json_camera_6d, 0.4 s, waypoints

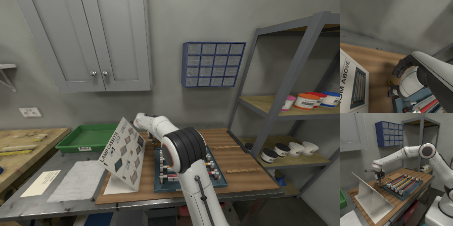R -115 215 901, -1 88 47, 51 -40 76, 34, tips 21 39 176, 34 94 178, 9 94 178, -14 57 94, -30 55 84. Base. Head -5 28. Camera 680, 0 -89 -46
{"arm": {"position": [-0.115, 0.215, 0.901], "rotation": [-0.860, -0.250, 0.446, 0.511, -0.404, 0.759], "gripper": 0.034, "thumb": [0.021, 0.039, 0.176], "index": [0.034, 0.094, 0.178], "middle": [0.009, 0.094, 0.178], "ring": [-0.014, 0.057, 0.094], "little": [-0.030, 0.055, 0.084]}, "base": [0.000, 0.000, 0.000], "head": [-0.082, 0.482]}

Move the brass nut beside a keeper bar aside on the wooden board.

{"arm": {"position": [-0.115, 0.224, 0.907], "rotation": [-0.697, -0.348, 0.627, 0.717, -0.337, 0.610], "gripper": 0.042, "thumb": [0.021, 0.035, 0.176], "index": [0.034, 0.098, 0.178], "middle": [0.009, 0.098, 0.178], "ring": [-0.014, 0.057, 0.093], "little": [-0.030, 0.055, 0.084]}, "base": [0.000, 0.000, 0.000], "head": [-0.082, 0.482]}
